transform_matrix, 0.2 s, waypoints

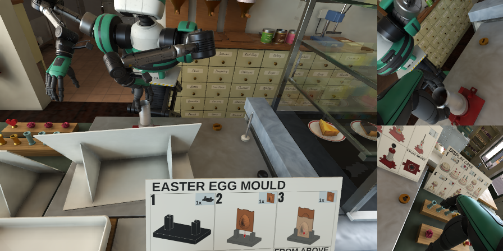R 457 -220 175, 0 0 -100, 100 0 0, 96, tips 15 -12 123, 21 106 124, 4 106 125, -13 107 122, -28 104 102. L 470 107 168, 0 1 -100, 97 -24 0, 42, tips 14 -18 125, 24 -75 125, 6 -75 125, -10 -43 56, -22 -41 51. Base. Camera 1132 378 607, -79 -11 -60, -17 98 5
right matrix: 0.000 1.000 0.001 0.457 1.000 0.000 0.002 -0.220 0.002 0.001 -1.000 0.175; gripper: 0.096; thumb: 0.015 -0.012 0.123; index: 0.021 0.106 0.124; middle: 0.004 0.106 0.125; ring: -0.013 0.107 0.122; little: -0.028 0.104 0.102
left matrix: 0.237 0.971 -0.002 0.470 0.971 -0.237 0.010 0.107 0.009 -0.004 -1.000 0.168; gripper: 0.042; thumb: 0.014 -0.018 0.125; index: 0.024 -0.075 0.125; middle: 0.006 -0.075 0.125; ring: -0.010 -0.043 0.056; little: -0.022 -0.041 0.051
base: 0.000 0.000 0.000

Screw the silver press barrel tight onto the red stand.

right matrix: 0.000 1.000 0.001 0.457 1.000 0.000 0.001 -0.220 0.001 0.001 -1.000 0.175
left matrix: -0.118 0.993 -0.005 0.469 0.993 0.118 0.009 0.107 0.009 -0.004 -1.000 0.168; gripper: 0.050; thumb: 0.015 -0.012 0.125; index: 0.024 -0.081 0.125; middle: 0.006 -0.081 0.125; ring: -0.010 -0.042 0.058; little: -0.022 -0.040 0.052
